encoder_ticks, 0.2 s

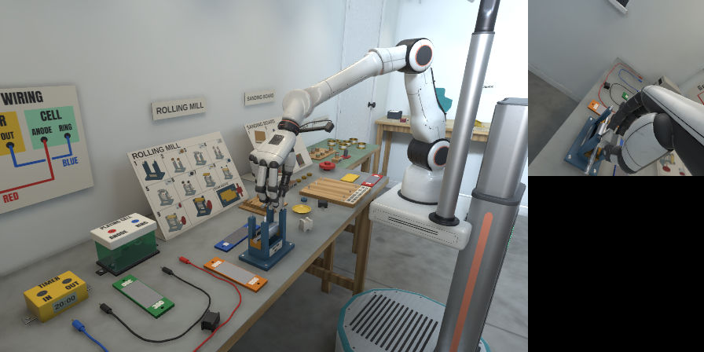R joints -60 16 99 28 43 -74, 283 601 162, -1 5 -100, -12 99 6, 22, tips 21 44 176, 34 87 178, 9 88 178, -14 61 79, -31 60 72. Torso joints 498. Base. Camera -262 1239 527, 64 -69 -33, -73 -68 0
1365,2235,3174,2371,2542,1204,22,21,44,176,34,87,178,9,88,178,-14,61,79,-31,60,72,498,0,0,2048

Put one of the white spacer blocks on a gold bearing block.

1365,2248,3189,2403,2518,1179,7,23,57,173,33,79,176,8,84,176,-15,61,79,-31,60,72,498,0,0,2048
